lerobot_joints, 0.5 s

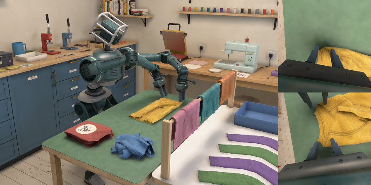R joints 111 -16 -115 85 -93 66 102, 433 149 816, 44 0 -90, 1 -100 0, 39. L joints 95 25 -101 70 96 -82 -134, 575 146 812, 4 0 -100, 2 -100 0, 39. Torso joints 255. Base. Camera 1354 -1626 1534, -51 79 -33, 84 54 0
{"right_j1.pos": 111.5, "right_j2.pos": -16.5, "right_j3.pos": -114.6, "right_j4.pos": 84.8, "right_j5.pos": -92.8, "right_j6.pos": 66.3, "right_j7.pos": 102.4, "right_grip.pos": 36, "left_j1.pos": 95.1, "left_j2.pos": 24.8, "left_j3.pos": -100.9, "left_j4.pos": 70.2, "left_j5.pos": 95.6, "left_j6.pos": -81.5, "left_j7.pos": -134.4, "left_grip.pos": 36, "t1.pos": 255.1, "forward.pos": 0.0, "left.pos": 0.0, "turn_left.pos": 0.0}

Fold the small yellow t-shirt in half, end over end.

{"right_j1.pos": 106.8, "right_j2.pos": -16.0, "right_j3.pos": -113.9, "right_j4.pos": 84.3, "right_j5.pos": -97.6, "right_j6.pos": 67.9, "right_j7.pos": 103.3, "right_grip.pos": 36, "left_j1.pos": 93.4, "left_j2.pos": 24.6, "left_j3.pos": -101.5, "left_j4.pos": 69.8, "left_j5.pos": 94.7, "left_j6.pos": -79.8, "left_j7.pos": -134.4, "left_grip.pos": 36, "t1.pos": 255.1, "forward.pos": 0.0, "left.pos": 0.2, "turn_left.pos": 0.0}
